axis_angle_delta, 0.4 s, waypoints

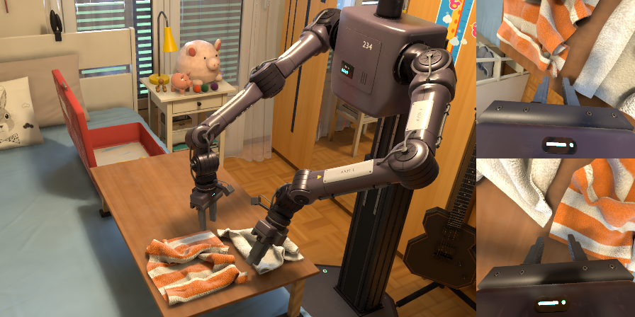R 573 -54 814, -5 7 -100, 86 52 0, 44. L 535 172 826, 52 6 -85, -80 -31 -51, 24. Base. Camera 1109 1070 1751, -42 -76 -49, -89 45 6

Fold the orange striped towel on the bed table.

right position: 0.1 0.0 -3.0
left position: 0.0 0.0 -0.1
base: 0.0 0.0 0.0
